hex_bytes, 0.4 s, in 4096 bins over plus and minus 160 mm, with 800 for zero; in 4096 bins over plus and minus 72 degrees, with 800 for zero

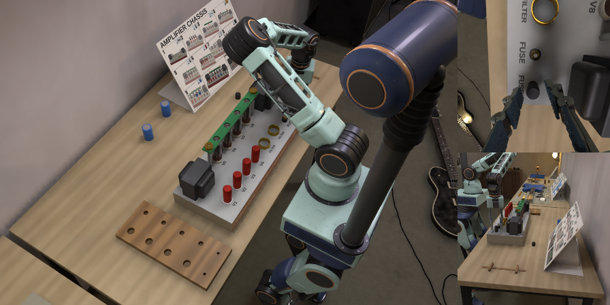R 227 1110 1098, -2 100 0, -98 -2 21, 42. Base. Camera 2040, 0 79 62, 100 0 0

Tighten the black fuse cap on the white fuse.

8007FC8018048052E7B25800800800
